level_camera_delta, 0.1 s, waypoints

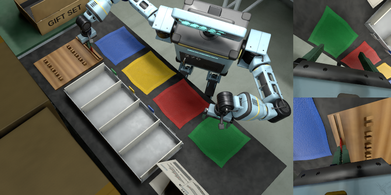R -373 1421 1204, 0 100 1, -75 1 -66, 4. L 340 1272 588, 0 100 0, -93 0 36, 110. Base. Camera 1479, 0 87 50, 100 0 0

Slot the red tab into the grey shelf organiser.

R500479500500500500496 L500500500500500500500 B500500500
